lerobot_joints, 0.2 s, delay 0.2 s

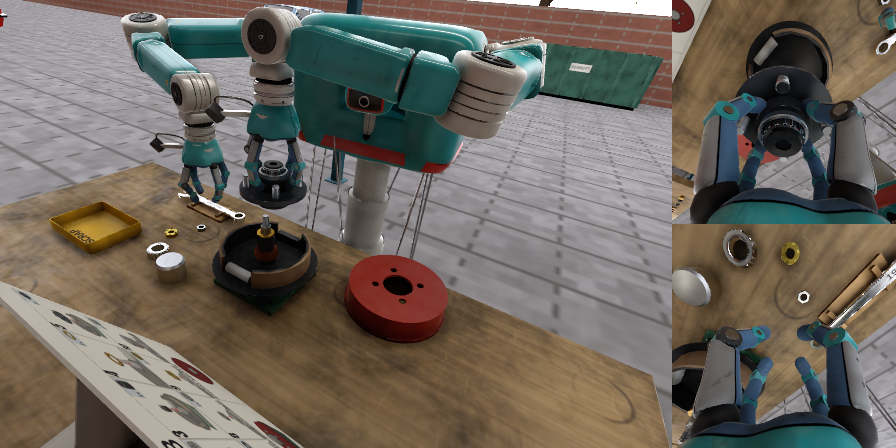R joints 65 65 -75 122 80 -79 -97, 375 -255 122, 0 0 -100, -97 23 0, 43, tips 0 -28 123, 28 0 123, 0 28 123, -28 0 123. L joints 88 15 -64 80 -95 99 -14, 426 -41 240, 0 0 -100, -10 -99 0, 51, tips 0 33 123, 34 0 123, 0 -32 123, -31 0 123. Torso joints 491. Base. Camera 872 271 488, -78 -33 -53, -44 89 9
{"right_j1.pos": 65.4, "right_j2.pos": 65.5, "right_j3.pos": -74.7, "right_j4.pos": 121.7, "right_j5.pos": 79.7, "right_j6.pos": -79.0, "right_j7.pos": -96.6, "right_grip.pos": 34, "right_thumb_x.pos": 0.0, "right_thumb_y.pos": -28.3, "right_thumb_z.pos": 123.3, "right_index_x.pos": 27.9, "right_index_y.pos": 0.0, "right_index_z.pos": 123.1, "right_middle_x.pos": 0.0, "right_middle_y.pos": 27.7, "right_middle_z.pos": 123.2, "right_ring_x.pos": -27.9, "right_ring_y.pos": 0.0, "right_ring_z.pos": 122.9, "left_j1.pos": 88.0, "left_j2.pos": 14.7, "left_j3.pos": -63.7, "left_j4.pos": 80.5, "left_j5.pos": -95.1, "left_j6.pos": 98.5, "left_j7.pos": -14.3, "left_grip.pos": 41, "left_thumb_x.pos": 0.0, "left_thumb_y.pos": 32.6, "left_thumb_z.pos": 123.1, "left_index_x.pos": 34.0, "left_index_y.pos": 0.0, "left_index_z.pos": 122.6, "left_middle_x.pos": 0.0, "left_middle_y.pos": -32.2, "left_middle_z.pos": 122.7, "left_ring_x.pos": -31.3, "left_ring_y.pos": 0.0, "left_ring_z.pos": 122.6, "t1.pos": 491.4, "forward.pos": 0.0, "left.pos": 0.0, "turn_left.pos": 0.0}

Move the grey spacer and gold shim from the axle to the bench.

{"right_j1.pos": 73.4, "right_j2.pos": 50.2, "right_j3.pos": -73.2, "right_j4.pos": 113.8, "right_j5.pos": 83.2, "right_j6.pos": -85.3, "right_j7.pos": -88.9, "right_grip.pos": 36, "right_thumb_x.pos": 0.0, "right_thumb_y.pos": -29.0, "right_thumb_z.pos": 123.2, "right_index_x.pos": 29.1, "right_index_y.pos": 0.0, "right_index_z.pos": 123.1, "right_middle_x.pos": 0.0, "right_middle_y.pos": 29.9, "right_middle_z.pos": 123.1, "right_ring_x.pos": -29.2, "right_ring_y.pos": 0.0, "right_ring_z.pos": 122.9, "left_j1.pos": 83.7, "left_j2.pos": 30.9, "left_j3.pos": -63.0, "left_j4.pos": 96.4, "left_j5.pos": -91.7, "left_j6.pos": 98.9, "left_j7.pos": -14.7, "left_grip.pos": 29, "left_thumb_x.pos": 0.0, "left_thumb_y.pos": 10.0, "left_thumb_z.pos": 113.9, "left_index_x.pos": 3.9, "left_index_y.pos": 1.0, "left_index_z.pos": 109.7, "left_middle_x.pos": 2.0, "left_middle_y.pos": -3.3, "left_middle_z.pos": 109.7, "left_ring_x.pos": -4.3, "left_ring_y.pos": 1.0, "left_ring_z.pos": 110.6, "t1.pos": 492.8, "forward.pos": 0.1, "left.pos": 0.0, "turn_left.pos": 0.0}
